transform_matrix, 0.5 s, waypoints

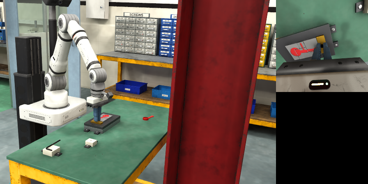R 488 -200 60, -1 0 -100, -19 -98 0, 8. Base. Camera 1186 -1329 573, -38 89 -27, 91 40 5
matrix: 0.981 -0.191 -0.006 0.488 -0.191 -0.981 -0.002 -0.200 -0.006 0.003 -1.000 0.060; gripper: 0.008
base: 0.000 0.000 0.000

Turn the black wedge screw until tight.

matrix: 0.981 -0.192 -0.006 0.488 -0.192 -0.981 -0.002 -0.201 -0.006 0.004 -1.000 0.060; gripper: 0.023
